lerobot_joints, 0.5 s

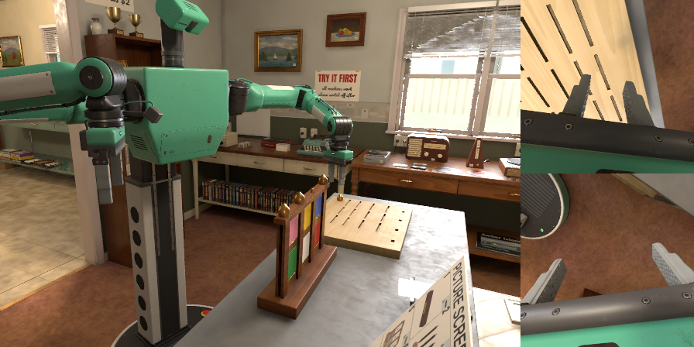R joints 102 81 -91 123 -83 98 -12, 436 -410 321, 0 0 -100, 82 -58 0, 110. L joints 76 88 -92 121 82 -76 -69, 416 464 158, 0 -1 -100, -97 23 -1, 42. Torso joints 723. Base. Camera 1106 -704 527, -66 71 -25, 73 68 1
{"right_j1.pos": 101.6, "right_j2.pos": 81.3, "right_j3.pos": -91.2, "right_j4.pos": 123.2, "right_j5.pos": -83.0, "right_j6.pos": 97.5, "right_j7.pos": -12.4, "right_grip.pos": 100, "left_j1.pos": 76.2, "left_j2.pos": 88.1, "left_j3.pos": -91.8, "left_j4.pos": 120.8, "left_j5.pos": 81.8, "left_j6.pos": -76.3, "left_j7.pos": -69.5, "left_grip.pos": 38, "t1.pos": 722.6, "forward.pos": 0.0, "left.pos": 0.0, "turn_left.pos": 0.0}

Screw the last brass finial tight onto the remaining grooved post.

{"right_j1.pos": 101.6, "right_j2.pos": 81.2, "right_j3.pos": -91.2, "right_j4.pos": 123.1, "right_j5.pos": -83.0, "right_j6.pos": 97.5, "right_j7.pos": -12.4, "right_grip.pos": 100, "left_j1.pos": 70.5, "left_j2.pos": 95.4, "left_j3.pos": -94.7, "left_j4.pos": 114.2, "left_j5.pos": 81.2, "left_j6.pos": -66.7, "left_j7.pos": -61.0, "left_grip.pos": 38, "t1.pos": 722.6, "forward.pos": 0.0, "left.pos": 0.0, "turn_left.pos": 0.0}
